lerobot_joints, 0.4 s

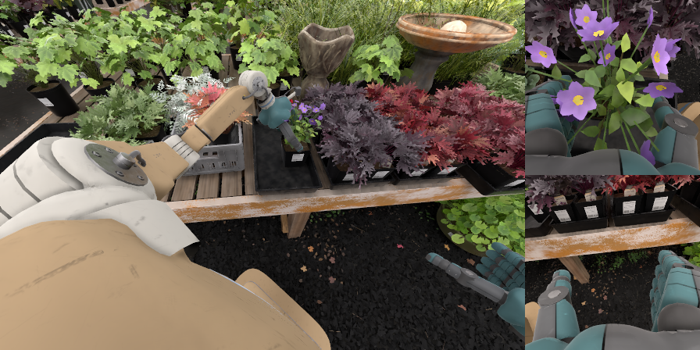R joints 5 44 93 92 -50 38, 581 -322 684, 62 61 -48, 65 -75 -11, 156, tips 0 -96 181, 43 93 184, 14 93 184, -14 93 184, -43 93 184. L joints 31 45 91 -117 82 -117, 653 341 769, 45 -37 -81, -64 -77 0, 143, tips 0 86 180, 43 -83 184, 14 -83 184, -14 -83 184, -43 -83 184. Torso joints 340. Camera 110 49 1231, 48 41 -78, 64 -77 0
{"right_j1.pos": 5.3, "right_j2.pos": 43.8, "right_j3.pos": 93.5, "right_j4.pos": 92.1, "right_j5.pos": -49.6, "right_j6.pos": 38.5, "right_grip.pos": 100, "right_thumb_x.pos": 0.0, "right_thumb_y.pos": -95.8, "right_thumb_z.pos": 180.6, "right_index_x.pos": 42.7, "right_index_y.pos": 92.9, "right_index_z.pos": 183.7, "right_middle_x.pos": 14.2, "right_middle_y.pos": 92.9, "right_middle_z.pos": 183.7, "right_ring_x.pos": -14.2, "right_ring_y.pos": 92.9, "right_ring_z.pos": 183.7, "right_little_x.pos": -42.7, "right_little_y.pos": 92.9, "right_little_z.pos": 183.7, "left_j1.pos": 30.6, "left_j2.pos": 44.8, "left_j3.pos": 91.0, "left_j4.pos": -116.6, "left_j5.pos": 82.3, "left_j6.pos": -116.9, "left_grip.pos": 91, "left_thumb_x.pos": 0.0, "left_thumb_y.pos": 85.9, "left_thumb_z.pos": 180.1, "left_index_x.pos": 42.7, "left_index_y.pos": -83.0, "left_index_z.pos": 183.5, "left_middle_x.pos": 14.2, "left_middle_y.pos": -83.0, "left_middle_z.pos": 183.5, "left_ring_x.pos": -14.2, "left_ring_y.pos": -83.0, "left_ring_z.pos": 183.5, "left_little_x.pos": -42.7, "left_little_y.pos": -83.0, "left_little_z.pos": 183.5, "t1.pos": 340.0}

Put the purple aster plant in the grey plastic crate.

{"right_j1.pos": 5.3, "right_j2.pos": 43.8, "right_j3.pos": 93.4, "right_j4.pos": 92.1, "right_j5.pos": -49.6, "right_j6.pos": 38.4, "right_grip.pos": 100, "right_thumb_x.pos": 0.0, "right_thumb_y.pos": -95.8, "right_thumb_z.pos": 180.6, "right_index_x.pos": 42.7, "right_index_y.pos": 92.8, "right_index_z.pos": 183.7, "right_middle_x.pos": 14.2, "right_middle_y.pos": 92.8, "right_middle_z.pos": 183.7, "right_ring_x.pos": -14.2, "right_ring_y.pos": 92.8, "right_ring_z.pos": 183.7, "right_little_x.pos": -42.7, "right_little_y.pos": 92.8, "right_little_z.pos": 183.7, "left_j1.pos": 30.2, "left_j2.pos": 44.3, "left_j3.pos": 90.7, "left_j4.pos": -117.1, "left_j5.pos": 81.9, "left_j6.pos": -117.3, "left_grip.pos": 91, "left_thumb_x.pos": 0.0, "left_thumb_y.pos": 85.7, "left_thumb_z.pos": 180.2, "left_index_x.pos": 42.7, "left_index_y.pos": -82.9, "left_index_z.pos": 183.6, "left_middle_x.pos": 14.2, "left_middle_y.pos": -82.9, "left_middle_z.pos": 183.6, "left_ring_x.pos": -14.2, "left_ring_y.pos": -82.9, "left_ring_z.pos": 183.6, "left_little_x.pos": -42.7, "left_little_y.pos": -82.9, "left_little_z.pos": 183.6, "t1.pos": 340.0}
